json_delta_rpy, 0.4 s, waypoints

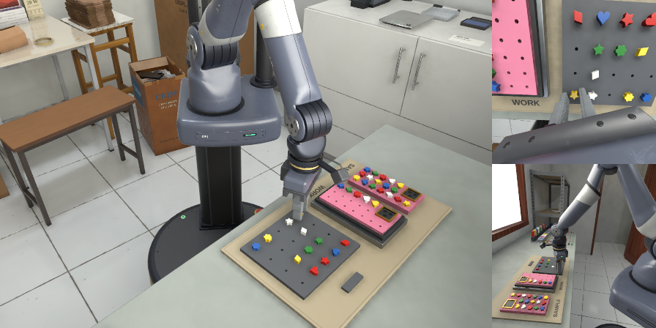R 454 173 853, 0 0 -100, 86 -51 0, 22. Base. Camera 1116 5 1470, -80 6 -59, 8 100 -1

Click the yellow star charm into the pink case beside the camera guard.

{"arm": {"position": {"x": 0.0, "y": 0.1, "z": 0.2}, "rotation": {"roll": 0.0, "pitch": -0.1, "yaw": -0.5}, "grip": 0.00}, "base": {"forward": 0.3, "left": -0.3, "turn_left": 0.0}}
